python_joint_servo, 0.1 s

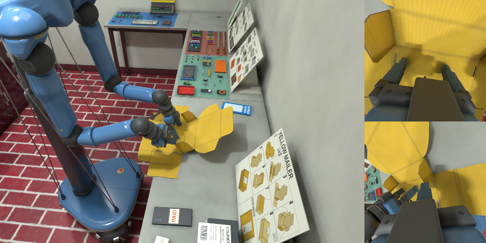R joints 0 -3 114 24 -80 13, 517 -126 898, 49 41 -77, -5 -87 -49, 0. L joints -26 8 95 -8 -84 24, 519 37 819, 35 -1 -94, -2 -100 0, 94. Torso joints 686. Base. Camera 655 -957 1773, -8 74 -66, 99 11 0
right.servo_j([0.002, -0.045, 1.995, 0.425, -1.402, 0.235])
right.gripper.move(0.000)
left.servo_j([-0.455, 0.132, 1.653, -0.148, -1.458, 0.425])
left.gripper.move(0.094)
torso.move(0.686)
base.move(0.000, 0.000, 0.000)

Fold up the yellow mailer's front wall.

right.servo_j([-0.057, -0.189, 2.129, 0.336, -1.290, 0.346])
left.servo_j([-0.448, 0.135, 1.611, -0.138, -1.426, 0.421])
torso.move(0.685)
